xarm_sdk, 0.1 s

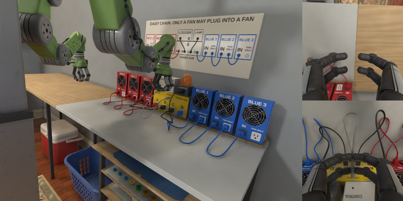R 572 -28 152, -2 -1 -100, -1 100 -1, 0, tips 19 -7 131, 18 7 131, -18 10 129, -18 -11 130. L 370 455 138, 8 0 -100, 0 100 0, 22, tips 18 19 131, 18 -19 131, -18 -19 131, -18 19 131. Base. Camera -180 -584 344, 74 62 -26, 65 -75 9
right.set_servo_cartesian([572.3, -27.6, 152.0, -179.5, -0.9, -179.4])
right.set_gripper_position(0)
right.move_thumb(19.0, -7.4, 130.7)
right.move_index(18.4, 6.5, 130.8)
right.move_middle(-18.4, 10.1, 129.3)
right.move_ring(-18.4, -10.5, 129.6)
left.set_servo_cartesian([369.9, 455.2, 137.6, 179.9, 4.8, -179.8])
left.set_gripper_position(149)
left.move_thumb(18.3, 18.9, 130.8)
left.move_index(18.4, -19.2, 130.6)
left.move_middle(-18.4, -19.1, 130.7)
left.move_ring(-18.4, 19.3, 130.6)
base.move(0.0, 0.0, 0.0)

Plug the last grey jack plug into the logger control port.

right.set_servo_cartesian([588.9, -26.6, 151.6, -179.6, 0.0, -179.6])
right.move_thumb(18.7, 9.7, 117.1)
right.move_index(18.4, -19.9, 109.4)
right.move_middle(-18.4, -13.9, 112.1)
right.move_ring(-18.4, 13.8, 112.3)
left.set_servo_cartesian([369.7, 455.2, 137.7, 180.0, 4.8, -179.8])
left.move_thumb(18.2, 19.8, 130.8)
left.move_index(18.4, -19.1, 130.7)
left.move_middle(-18.4, -19.3, 130.5)
left.move_ring(-18.4, 20.0, 130.5)
